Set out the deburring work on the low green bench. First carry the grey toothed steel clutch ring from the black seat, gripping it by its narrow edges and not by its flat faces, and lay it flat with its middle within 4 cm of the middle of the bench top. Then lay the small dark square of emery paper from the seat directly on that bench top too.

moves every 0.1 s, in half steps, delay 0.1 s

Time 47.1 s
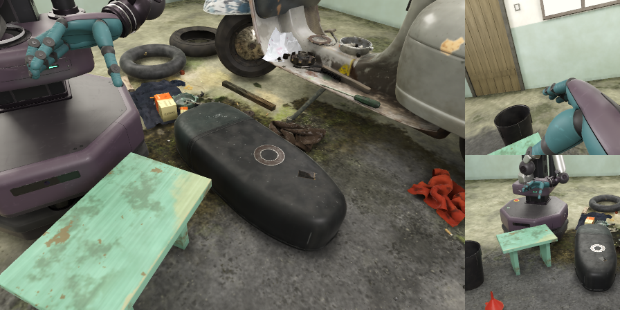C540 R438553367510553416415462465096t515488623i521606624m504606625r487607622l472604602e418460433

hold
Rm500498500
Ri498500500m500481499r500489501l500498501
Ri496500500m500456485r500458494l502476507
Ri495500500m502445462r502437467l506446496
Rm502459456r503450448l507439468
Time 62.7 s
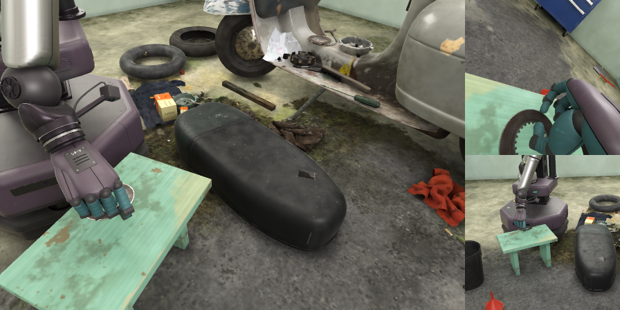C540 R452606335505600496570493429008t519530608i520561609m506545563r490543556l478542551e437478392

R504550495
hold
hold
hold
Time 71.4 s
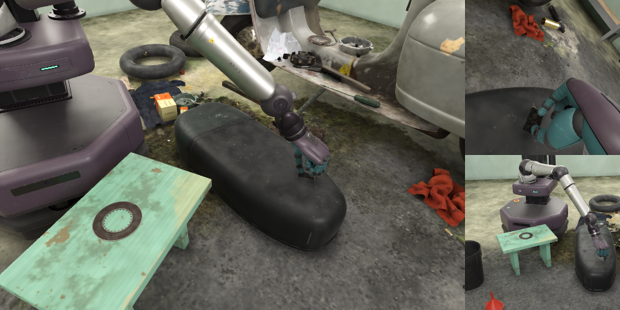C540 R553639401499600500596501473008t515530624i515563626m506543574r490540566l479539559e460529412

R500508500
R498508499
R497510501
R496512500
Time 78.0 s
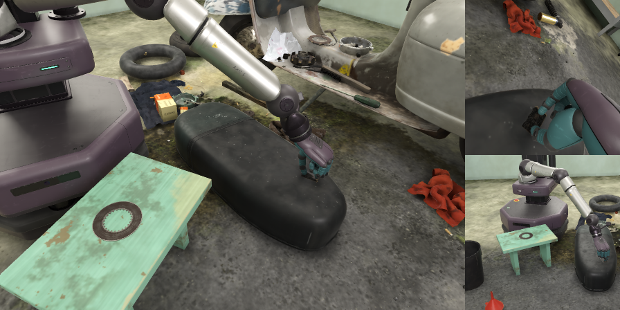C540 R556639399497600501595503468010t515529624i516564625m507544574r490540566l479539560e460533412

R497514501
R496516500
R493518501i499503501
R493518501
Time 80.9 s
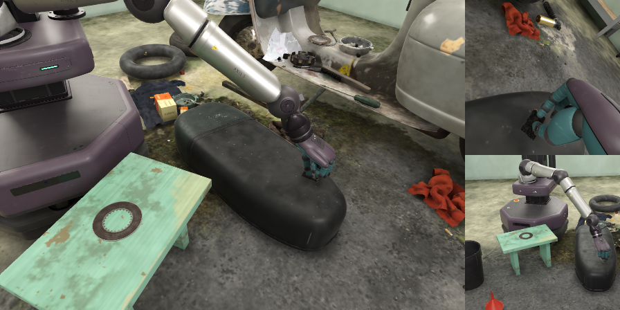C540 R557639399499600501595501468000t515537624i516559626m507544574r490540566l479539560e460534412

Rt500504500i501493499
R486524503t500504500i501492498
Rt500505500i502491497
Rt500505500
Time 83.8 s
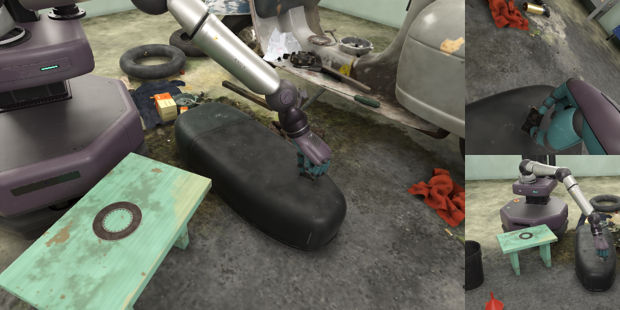C540 R554638400497600502587504451012t515527624i515566625m507543574r490540566l479539559e460533420

R498498499498504499500
hold
hold
hold
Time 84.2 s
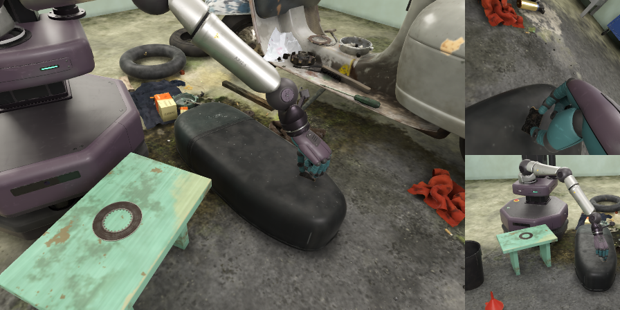C540 R554638400497600501586503449012t515527624i515566625m507543574r490540566l479539559e460533421

hold
R500502500
R500506500
R500510500
R500512500
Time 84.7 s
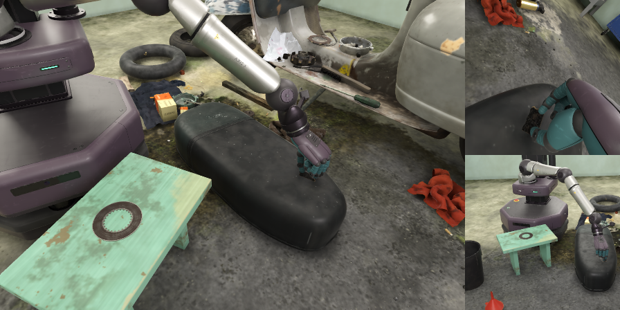C540 R554639400497600501586503449012t515527624i515566625m507543574r490540566l479539559e460534421

R497512501
R495514502
R492516503
R490516503t500502500
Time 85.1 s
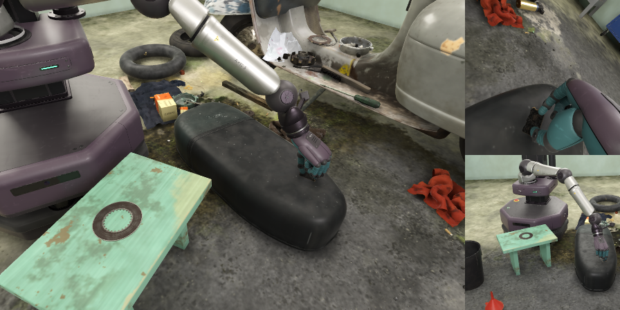C540 R555639400498600501586502449011t515527624i515564624m507543574r490540566l479539559e460535421

R490518503t501507498i501496499m500500499r500501499l500500499
Rt501513497i502491498m500500497r500500497l500500497
Rt501513496i502488497l501500497
R490518503t501510497i502489497m500500497r500500497
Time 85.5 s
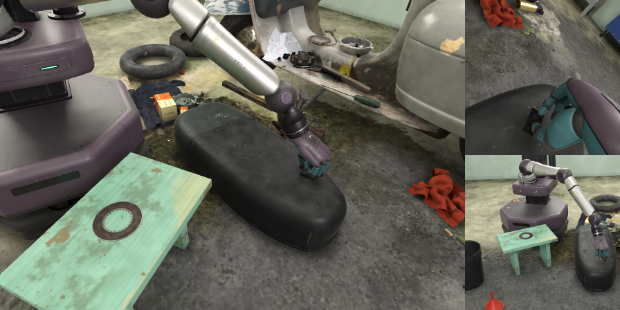C540 R555640400499600501586501449000t516538622i517558623m507543572r491540563l479539557e460535421

Rt500504499i500495499m500500497r500500497l501501498
Rt499493503i498506503m500500497l500500498
R491512501501500503500t499489504i498511504m500500497r500501497l500500498
R491514501t499490503i498510503m500501499r499501500l500501500
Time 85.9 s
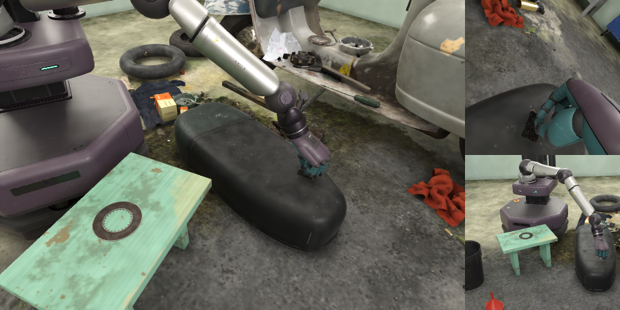C540 R555640400498600501586502449000t516540621i517554622m507543568r491540560l479539554e460535421

Rt499492503i498509503m500500502r499501502l500500502
Rm500500504r500500504l500500503
hold
hold
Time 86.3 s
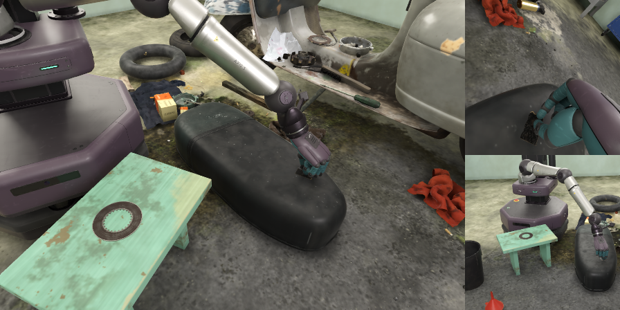C540 R555640400498600501586502449000t515539622i516556623m507543571r490541563l479540557e460535421

R490522498
R489526500
R487528499i499506502m499500501r500500501l500499501
R486530499
R486532499
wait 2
R494506500499500502500m500500501
R487510499t500492502i499507502r500500501l500500501
R487502499t500490502i499508502m500500501
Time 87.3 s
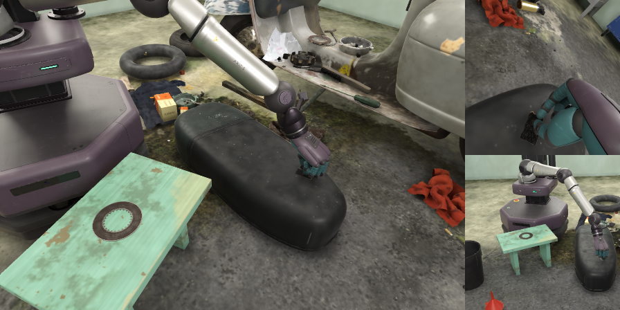C540 R554639400498600502586502449000t515539622i517556623m506543573r490541564l478539558e460534421

R487494499t500490502i499509502m500500501r500500501
R490494498t499491501i498508502m500500501
Rt499494501i498507502
Rt500498500i499506501
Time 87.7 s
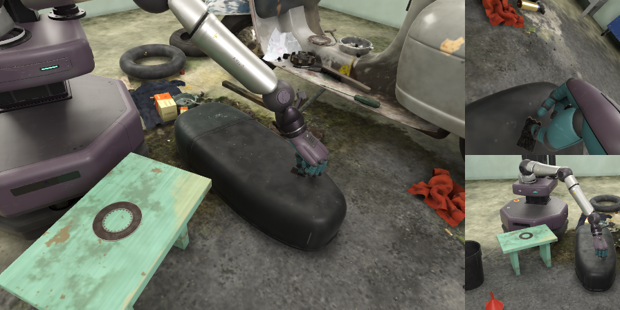C540 R553639400498600501586502450010t515529624i516563625m506543574r491541565l478539559e460532422

Ri499505501
Rt500501500
hold
R497494501i499501500
R494488504
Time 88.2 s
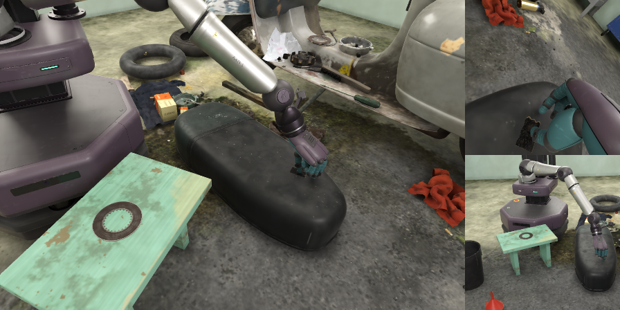C540 R553639400498600501586502449013t515528624i515567626m506543574r491541565l478539559e460531422

R486486509500498500500
R474490517500492500500i500498500
R470496520500490500500
R479502515
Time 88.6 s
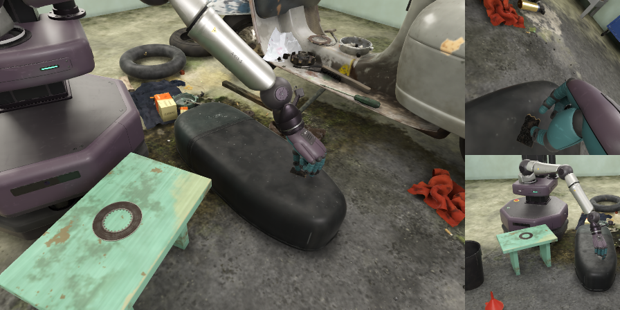C540 R550637402498600501587502451012t515528624i515567626m506543574r491541565l478539559e459527424

hold
hold
hold
hold
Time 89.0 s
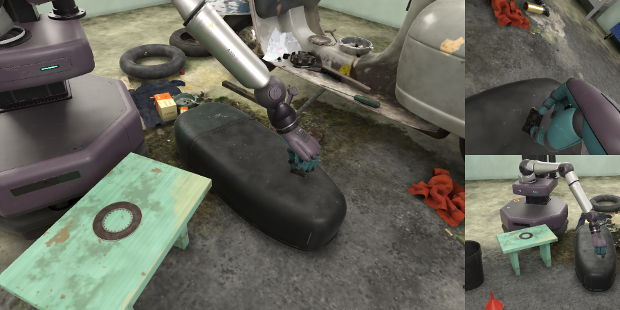C540 R548638403498600501588503453012t515528624i515566626m506543574r491541565l478539559e459526425

hold
R498502499
R498506499
R498508499
R500506500
R499504502
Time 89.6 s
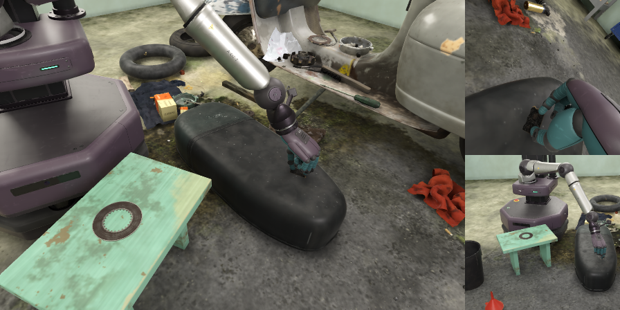C540 R548639403498600501588503453011t515528624i515565626m506543574r491541565l478539559e459527425

R499506502
R497508501
Ri500501500
hold
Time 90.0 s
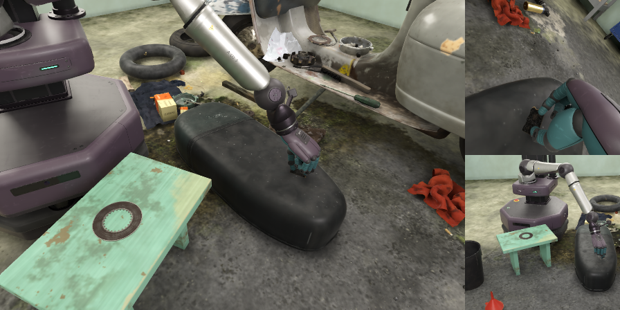C540 R549639403498600501588502453011t515528624i515564625m506543574r491541565l478539559e459527425

R497508503
Ri500502500
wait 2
Ri500502501
R497508503i500503501
R497510503500500500500
R497512503
R495514502
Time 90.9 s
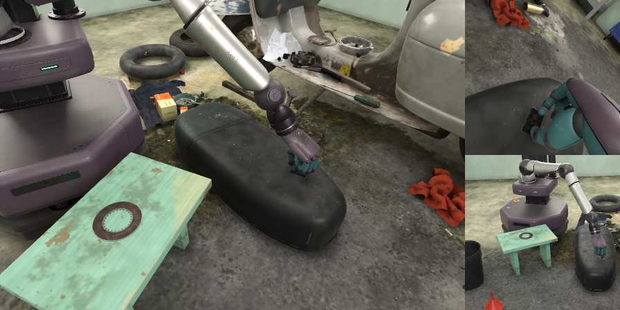C540 R549639403499600501588501453011t515528624i515564625m506543574r491541565l478539559e459528425

R495514502500500500500
Ri500504501
hold
hold
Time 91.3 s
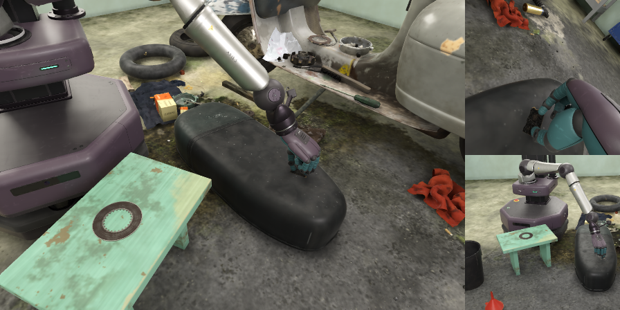C540 R549639403500600501588501453011t514528624i516565625m506543574r491541565l478539559e459528426

Rt501501500
Rt502501500
hold
Rt502504500i500499501
R496516500t501504500i500498501
Rt501502500i500501500
R493518501t501511497i501490497m500500499r500500499l501500499
R493520501t502522493i503480493m500500497r500500497l501501497
Rt503528489i504474489
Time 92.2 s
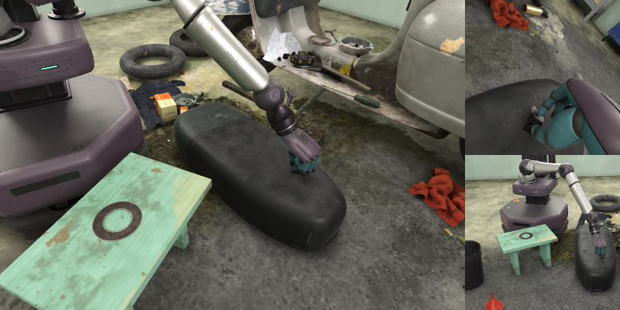C540 R549639403500600501589501453003t515533623i516559624m506543574r491541565l479539559e459528426

Rt503522491i503483492m500500497r499500497l501500497
Rt502516494i501488495m500500497r499500497l500500498
Rt501513496i497492497m500500497l500500498
Rt501510497i497494498m500500497r500501497l500500498
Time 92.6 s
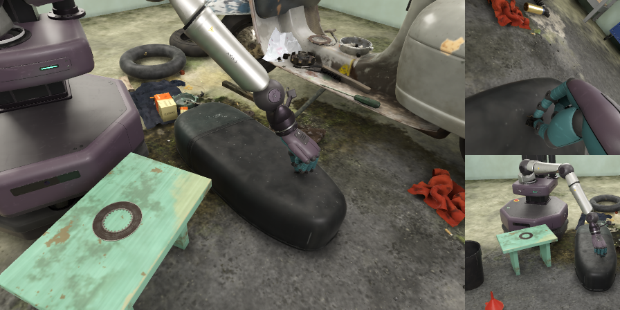C540 R549640404499600501589501454000t515540622i519552622m506544569r490540561l479540555e459528426

R493516495t502506499i499496499m500500497l500501498
Rt502499501i499503501m500500497r500501497l500501498
Rt502495502i499507502m500501498r500501499l500501499
R491516494t502500501i499502501m500500501r500500502l500500502
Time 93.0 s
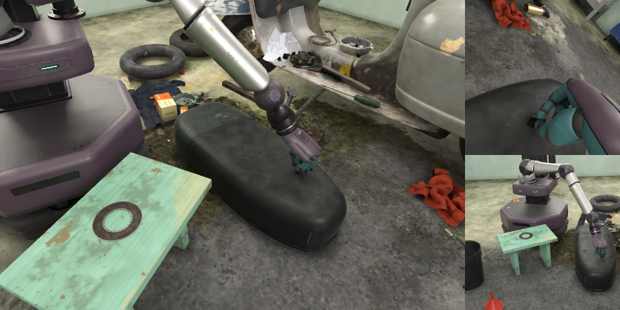C540 R549639404499600501589501454000t514539622i517553623m506544566r490541558l478541553e459528426

Rt502505499i501496499
R493516497t502512496i502490496m500500501r500500501l501500501
Ri502489496m500501498r500501498l501501498
hold
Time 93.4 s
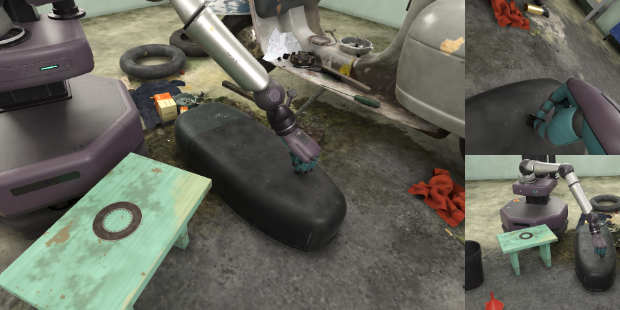C540 R549639403499600501589501453000t515540623i517553623m506544566r490542559l479541554e459528426

Rm500500497r500501497
Rt501512496m500500498l500500498
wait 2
R496498499
R493494497
